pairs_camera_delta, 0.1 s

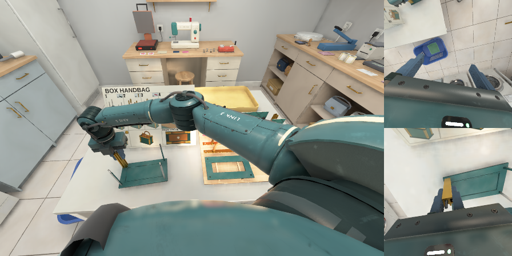R -300 117 570, 0 70 72, 99 -11 11, 19. L -547 21 202, 0 69 72, -39 66 -64, 110. Base. Head -29 46. Camera 585, 0 -70 -72

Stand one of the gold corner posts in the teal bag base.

R: position x=+0 y=+1 z=+1 rotation rx=-0.5 ry=+0.0 rz=+0.0 grip=+13 | L: position x=+0 y=+0 z=+0 | head pan=+0.1 tilt=+0.0
